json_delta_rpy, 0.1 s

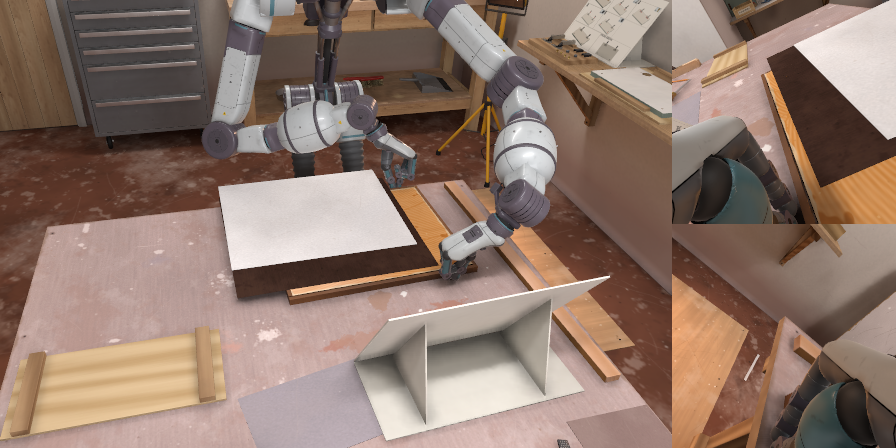R 355 123 781, 22 -6 -97, 20 98 -2, 0, tips 21 47 153, 27 63 155, 9 54 88. L 787 117 785, -15 -1 -99, -10 100 0, 0, tips 21 -49 153, 27 -65 155, 9 -54 85. Base. Camera 1754 -424 1678, -79 20 -57, 24 97 2

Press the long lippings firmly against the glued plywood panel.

{"right": {"position": {"x": 0.6, "y": 0.4, "z": -0.4}}, "left": {"position": {"x": -1.6, "y": 0.1, "z": -1.3}}}
